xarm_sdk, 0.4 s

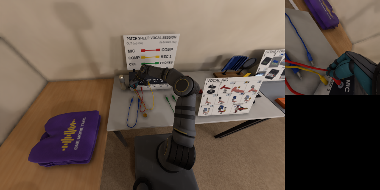R 558 175 108, 17 -7 -98, 0 100 -7, 0, tips 13 32 105, 18 40 105, 6 43 105. Base. Head -5 52. Camera 13 153 700, 61 -5 -79, -9 -100 0
arm.set_servo_cartesian([557.5, 175.3, 107.6, -175.7, 9.9, -179.5])
arm.set_gripper_position(0)
arm.move_thumb(13.2, 32.2, 104.7)
arm.move_index(17.9, 40.4, 105.0)
arm.move_middle(5.6, 42.9, 105.0)
base.move(0.0, 0.0, 0.0)
head.move(-4.9, 52.1)

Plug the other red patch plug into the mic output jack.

arm.set_servo_cartesian([568.8, 174.1, 107.7, -175.7, 10.2, -179.7])
arm.move_thumb(18.7, 70.5, 80.3)
arm.move_index(13.9, 15.0, 89.0)
arm.move_middle(4.7, 29.8, 96.9)
base.move(0.1, 0.0, 0.0)
